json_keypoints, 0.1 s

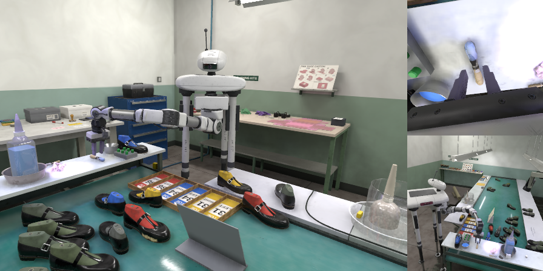R 413 -633 896, -10 -14 -98, 78 -62 1, 32. Base. Camera 1774 -180 1326, -97 8 -24, 8 100 2
{"arm": {"points": [425.4, -615.6, 1013.6, 392.5, -616.5, 895.3, 433.0, -648.7, 895.7]}, "base": [0.0, 0.0, 0.000]}

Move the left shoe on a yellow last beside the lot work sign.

{"arm": {"points": [449.9, -582.8, 1028.2, 402.7, -569.1, 909.4, 475.1, -625.5, 909.7]}, "base": [-0.1, 0.1, 0.001]}
